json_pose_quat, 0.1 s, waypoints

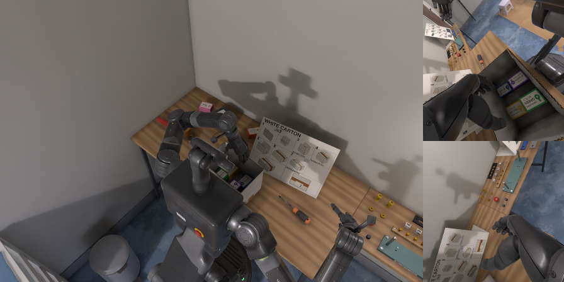R 332 -432 1133, 59 73 -36, 38 -64 -67, 76, tips 15 1 125, 21 92 125, 4 92 125, -12 93 122, -28 93 108. L 323 102 1042, 6 25 -97, 3 97 26, 76, tips 15 -1 124, 21 -92 126, 4 -92 125, -13 -93 122, -28 -93 107. Base. Camera -384 -428 2273, 45 43 -78, 66 -75 -3
{"right": {"position": [0.332, -0.432, 1.133], "rotation": [0.425, -0.823, -0.034, -0.375], "gripper": 0.076, "thumb": [0.015, 0.001, 0.125], "index": [0.021, 0.092, 0.125], "middle": [0.004, 0.092, 0.125], "ring": [-0.012, 0.093, 0.122], "little": [-0.028, 0.093, 0.108]}, "left": {"position": [0.323, 0.102, 1.042], "rotation": [0.029, 0.020, 0.991, 0.128], "gripper": 0.076, "thumb": [0.015, -0.001, 0.124], "index": [0.021, -0.092, 0.126], "middle": [0.004, -0.092, 0.125], "ring": [-0.013, -0.093, 0.122], "little": [-0.028, -0.093, 0.107]}, "base": [0.000, 0.000, 0.000]}

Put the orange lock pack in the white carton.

{"right": {"rotation": [0.425, -0.823, -0.034, -0.374], "thumb": [0.015, 0.002, 0.125], "little": [-0.028, 0.095, 0.108]}, "left": {"position": [0.402, 0.194, 1.047], "rotation": [0.046, 0.015, 0.990, 0.132], "little": [-0.028, -0.095, 0.107]}, "base": [0.001, 0.000, -0.001]}
